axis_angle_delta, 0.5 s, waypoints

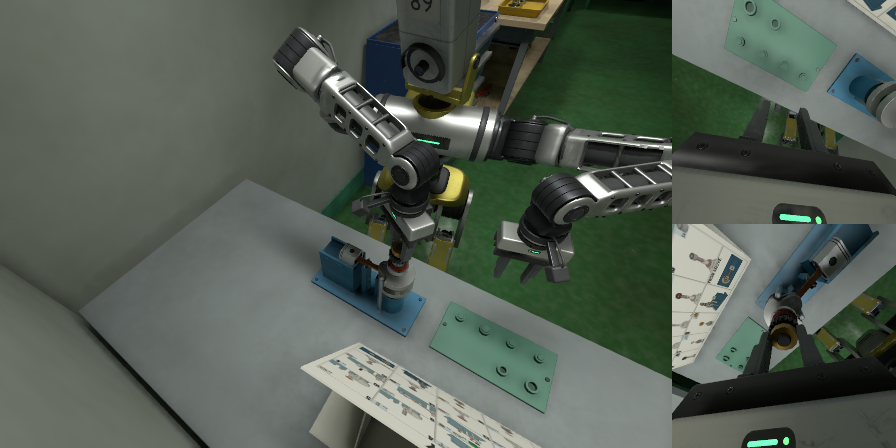R 386 22 246, 0 0 -100, -73 -69 0, 35. L 350 240 212, 0 0 -100, 5 -100 0, 39. Base. Camera 786 74 764, -60 -29 -75, -38 92 -5

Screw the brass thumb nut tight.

right position: 0.1 -0.1 0.1; rotation: 0.02 0.03 -1.00 2.3; gripper: 5.0
left position: 0.0 0.0 0.0
base: 0.0 0.0 0.0
